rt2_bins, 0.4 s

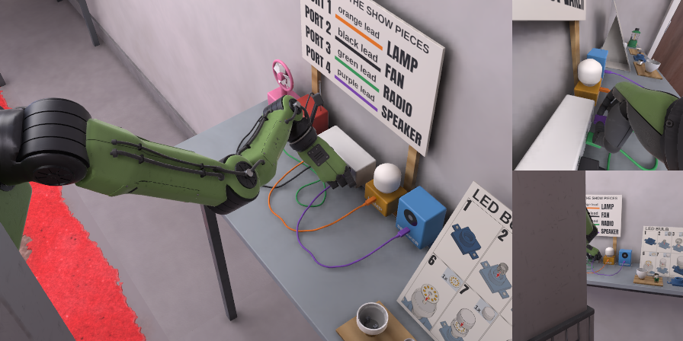R 353 -647 28, 19 -39 -90, -91 -41 -2, 4, tips 13 34 105, 18 62 109, 7 46 63, -10 43 56. Base. Camera -597 -464 1127, 67 1 -74, -7 -99 -8

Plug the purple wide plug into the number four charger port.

0 129 127 127 122 119 128 255 128 129 128 128 128 128 128 128 128 128 128 128 128 128 128
